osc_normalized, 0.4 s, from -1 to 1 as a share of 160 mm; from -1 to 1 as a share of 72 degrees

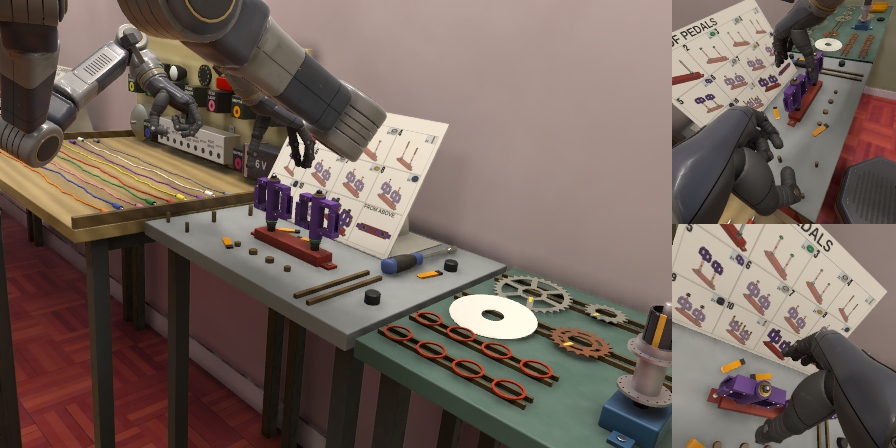R 465 50 167, 0 -1 -100, 97 -26 0, 93, tips 15 -9 124, 21 98 126, 4 101 125, -12 101 122, -28 99 105. L 369 264 179, -31 -34 -89, -72 69 -1, 14, tips 18 -27 106, 17 -67 108, 6 -44 74, -10 -40 66, -21 -39 60. Base. Camera -260 -757 390, 72 63 -30, 68 -73 9

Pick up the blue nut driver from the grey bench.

[0.109, -0.234, -0.001, 0.018, -0.005, -0.137, -0.19, 0.002, 0.099, 0.001, 0.000, -0.078, -0.001, 0.000, -0.087, -0.001, 0.000, -0.088, -0.001, -0.001, -0.076, 0.012, -0.002, -0.003, -0.001, -0.003, -0.160, 0.000, 0.72, 0.000, 0.000, 0.000, 0.000, 0.000, 0.000, 0.000, 0.000, 0.000, 0.000, 0.000, 0.000, 0.000, 0.000, 0.000, 0.000, 0.000, 0.000]
